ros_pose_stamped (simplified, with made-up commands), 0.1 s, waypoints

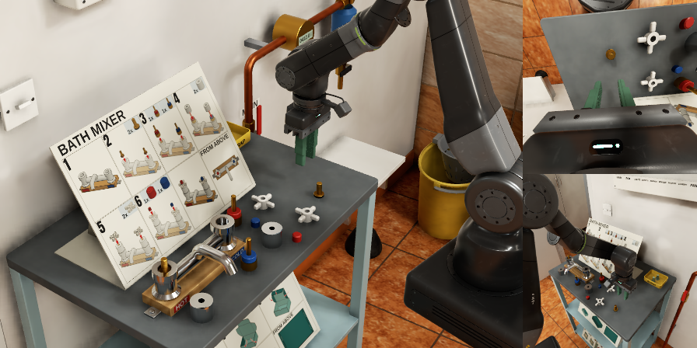R 505 49 83, 0 4 -100, -18 98 4, 29. Base. Camera -501 1161 1046, 59 -58 -56, -70 -72 0
pose: {position: {x: 0.5053, y: 0.0491, z: 0.0833}, orientation: {x: 0.091, y: -0.996, z: -0.021, w: 0.000}}
gripper: {position: 0.0295}
base: {forward: 0.0000, left: 0.0000, turn_left: 0.000}

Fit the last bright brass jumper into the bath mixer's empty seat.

pose: {position: {x: 0.4693, y: 0.0477, z: 0.0691}, orientation: {x: 0.091, y: -0.996, z: -0.003, w: -0.001}}
base: {forward: -0.0004, left: -0.0002, turn_left: 0.000}
